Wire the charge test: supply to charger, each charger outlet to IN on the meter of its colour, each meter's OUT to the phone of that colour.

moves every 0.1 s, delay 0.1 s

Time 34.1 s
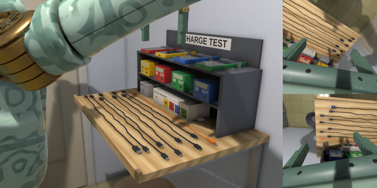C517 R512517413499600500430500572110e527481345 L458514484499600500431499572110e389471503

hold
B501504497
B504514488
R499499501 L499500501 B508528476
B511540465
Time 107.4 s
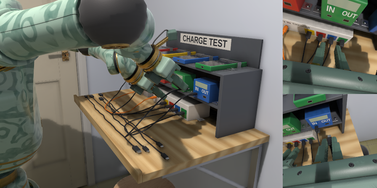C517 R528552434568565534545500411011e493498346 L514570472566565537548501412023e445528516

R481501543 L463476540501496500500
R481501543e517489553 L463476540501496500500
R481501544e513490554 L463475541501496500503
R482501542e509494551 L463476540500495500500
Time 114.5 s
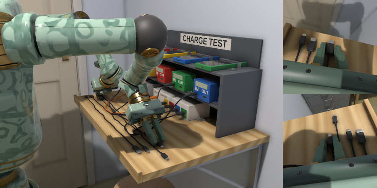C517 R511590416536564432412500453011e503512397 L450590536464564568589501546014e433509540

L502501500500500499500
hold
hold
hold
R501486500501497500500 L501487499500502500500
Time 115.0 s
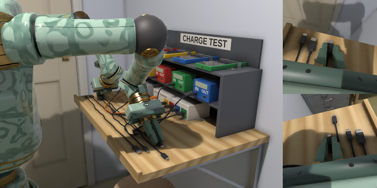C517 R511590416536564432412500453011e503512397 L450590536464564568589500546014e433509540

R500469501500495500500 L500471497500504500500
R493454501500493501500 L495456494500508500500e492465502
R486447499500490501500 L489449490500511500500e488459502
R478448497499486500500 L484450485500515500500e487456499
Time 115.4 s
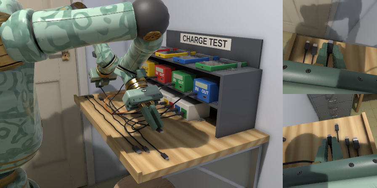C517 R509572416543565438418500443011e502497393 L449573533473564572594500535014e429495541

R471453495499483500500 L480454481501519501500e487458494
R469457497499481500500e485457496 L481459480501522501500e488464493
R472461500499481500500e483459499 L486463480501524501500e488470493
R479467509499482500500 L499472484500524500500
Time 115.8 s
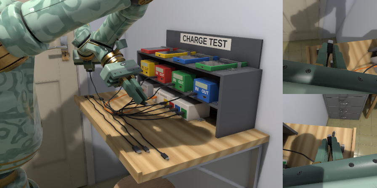C517 R497553415559565452437500422011e496479390 L442555525497564577600500503014e423479539

R488475517500483500500 L512482488500525500500
R497481525500483500500 L523490492500524500500
R501484531500483500500 L526495495501522500500
R504483541500479500500 L524497496501520500500e497522516
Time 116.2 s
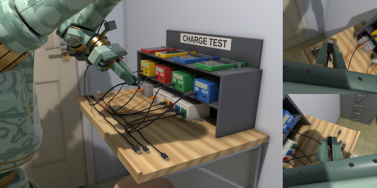C517 R494544425570565469460499408011e491471393 L450550521524564573595501468014e421480542

R505482549500476500500 L520499497500516499500
R506482552500475500500 L519500497500514499500
R506481553501474500500 L519500497500514500500
R505481553501474500500 L519500496500514500500
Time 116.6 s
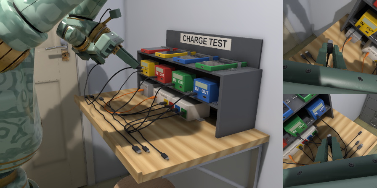C517 R497536447576565496495499400011e489467395 L459550519540564565585501447014e419490549

R504481551501474500500 L520500496500515499500e492524515
R504484545501477500500 L524500496500518499500e489533517
R504487539501481500500 L531501495500522500500e485547520
R506490536500483500500 L539506498500524499500e482557517
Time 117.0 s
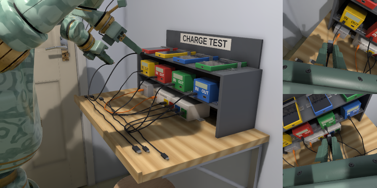C517 R499529467573565522529500404011e489469396 L470550517555565552567501426014e415505556

R508493533500485500500 L544511502500523499500e481556513
R510498525501490500500 L546518509500518499500
R511501516501494500500 L545524513500511498500
R508502508 L536523512500506498500
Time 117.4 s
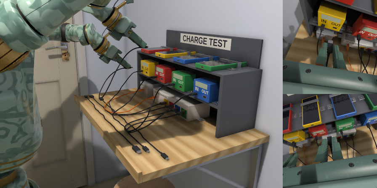C517 R503528479568565533544500410011e492472397 L490558521567565536547501411014e410524559

L524518510
R500500500 L511510505
hold
hold
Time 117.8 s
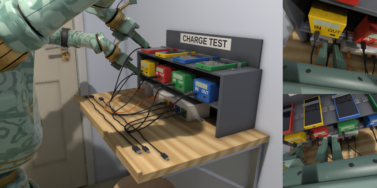C517 R504528480568565534545500410011e492473397 L496563524568564534544500410014e410527558

hold
hold
hold
hold
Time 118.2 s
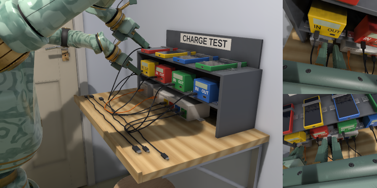C517 R504528480568565534544500410011e492473397 L496563523568564534545500410014e410527558

hold
hold
hold
hold
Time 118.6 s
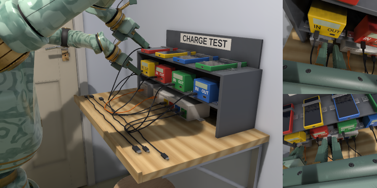C517 R504528480568565534544500410011e492473397 L496563523568565534545500410014e410527558

L506499502
L511498504501501501500
L510498504
L507499503500500500500
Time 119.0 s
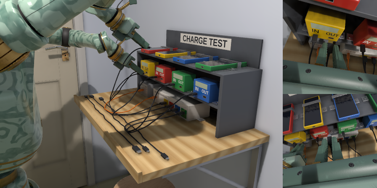C517 R504528480568565534544500410011e492473397 L500563525568565534544501410014e411526558

L507500504
L508500505
L510500505
L512500506
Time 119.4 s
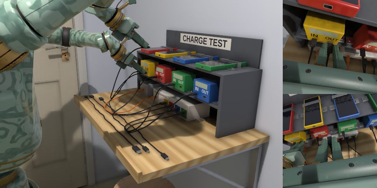C517 R503528479568565534544500410011e492473397 L502563526568566534544501410014e412526557

L510500505
hold
hold
L504500503
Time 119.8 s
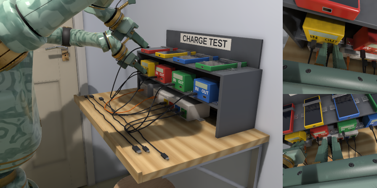C517 R503528480568565534545500410011e492473397 L502563526567566534544501410014e413526557

L501500501501500498510
L501500500501500498509
L500501499
hold
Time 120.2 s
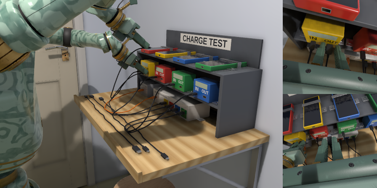C517 R504528480568565534544500410011e492473397 L503563526568565534544501410023e413526557

L497498499
L490490495
R499500502 L480481492
R496501511 L472471492500498500500
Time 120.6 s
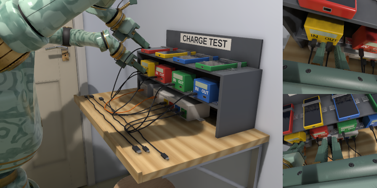C517 R504528480568565534544500410011e492473397 L498559524568564534544501410023e411525558

R494502520 L468464497500497500500
R496502517 L466461503500495501500
R498501510 L466460508500494501503
R499502509 L466460509500493501500
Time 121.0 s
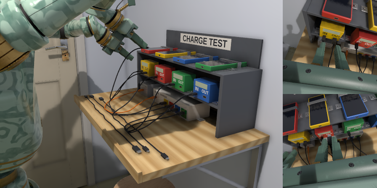C517 R502529487568565534544500410011e491474404 L484543525566565538549501413026e405514562

R501505515 L465462512500491501500
R507513521 L463468517500486500500
R514519523 L464475520500483500503
R516520517 L473484517500484501500
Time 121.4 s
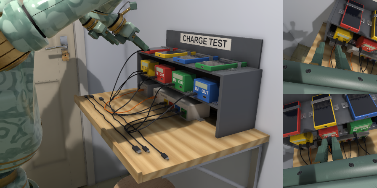C517 R506535495568565533544500410011e491479412 L468529532558564550565501424029e397501564

R514516510 L482493512500488501500
R509509504 L491498506500493500500
L497499502
hold
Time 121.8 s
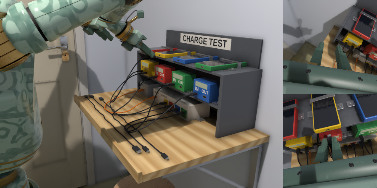C517 R510539498568565534544500410011e492483413 L464527535552565556573501432029e395496564

hold
hold
R503498502500499500500
R506498504500499499500
R507499504
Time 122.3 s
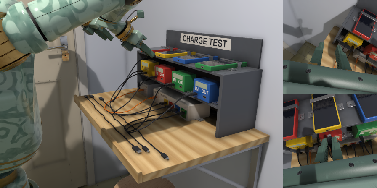C517 R511539499568565534545500411011e492484414 L464527535552565556573501432029e395496564

R507499504
R506499504
R507499503
R509499504
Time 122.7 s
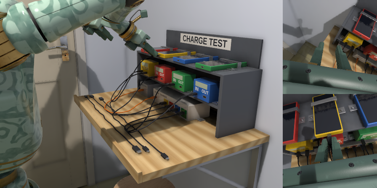C517 R513539500568565534545500411011e492485414 L464527535552565556573501432029e395496564

R512499505
R511499505
R509499504
R508499504502500498500
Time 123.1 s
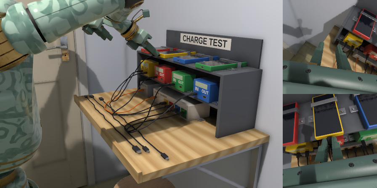C517 R514539501567566534545500411011e493485414 L463527535552564556573501432029e395496564

hold
hold
R506499503
R504499502501500498510
R504499502501500498509
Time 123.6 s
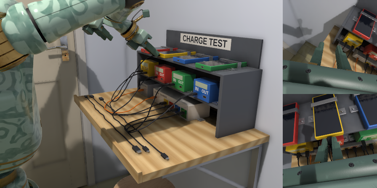C517 R515538501568565534545500411021e493485414 L464527535552565556573501432029e395496564

R499499499
R487489493
R477481485501501500500 L497499498500498500500
R473481472500506500500 L493500496500492500500
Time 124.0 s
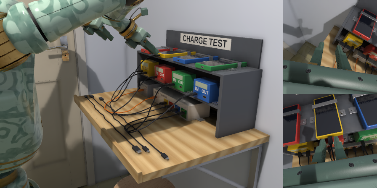C517 R510535498568564535545500411020e492481412 L464527535551565557574501433029e396495564

R471485459500512500506 L490500494500486500500
R472491449500516500500e488472488 L490499496500487500500
R475497444500519501503e488475489 L492500499500490500500
R482501442499521501500 L491505499500487501500
